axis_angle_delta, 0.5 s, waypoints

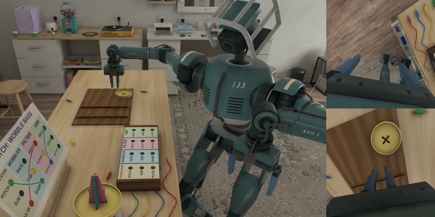R 77 -740 105, 1 -1 -100, -66 75 -1, 22. L 377 268 234, 0 0 -100, 0 -100 0, 110. Base. Camera 979 487 787, -64 -59 -49, -69 73 2

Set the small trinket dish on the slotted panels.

right position: -4.8 -6.3 -2.4; rotation: -0.15 0.01 -0.99 4.0
left position: 0.0 0.0 0.0
base: 0.0 0.0 0.0
